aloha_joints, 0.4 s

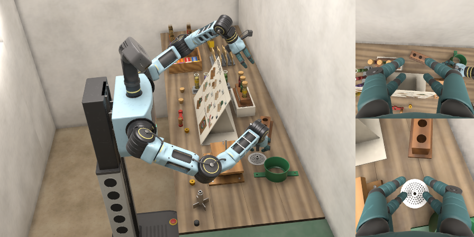R joints 61 18 -62 69 -104 69 -125, 583 3 870, 13 51 -85, 97 -25 0, 34, tips 19 -25 131, 19 25 131, -19 24 131, -19 -24 131. L joints 102 42 -63 89 -105 105 -46, 569 228 1203, 50 2 -87, 5 -100 0, 39, tips 19 27 131, 19 -28 131, -19 -27 131, -19 27 131. Torso joints 672. Base. Camera 211 -1458 2175, 1 80 -60, 99 -7 -8
[1.776, 0.733, -1.102, 1.553, -1.836, 1.826, -0.803, 0.35, 0.019, 0.027, 0.131, 0.019, -0.028, 0.131, -0.019, -0.027, 0.131, -0.019, 0.027, 0.131, 1.073, 0.314, -1.088, 1.198, -1.811, 1.202, -2.188, 0.30, 0.019, -0.025, 0.131, 0.019, 0.025, 0.131, -0.019, 0.024, 0.131, -0.019, -0.024, 0.131, 0.672, 0.000, 0.000, 0.000]

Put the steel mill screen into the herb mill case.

[1.776, 0.733, -1.102, 1.553, -1.836, 1.826, -0.802, 0.35, 0.019, 0.027, 0.131, 0.019, -0.028, 0.131, -0.019, -0.027, 0.131, -0.019, 0.027, 0.131, 1.020, 0.293, -1.111, 1.137, -1.829, 1.122, -2.247, 0.30, 0.019, -0.025, 0.131, 0.019, 0.026, 0.131, -0.019, 0.025, 0.131, -0.019, -0.025, 0.131, 0.672, 0.000, 0.000, 0.000]
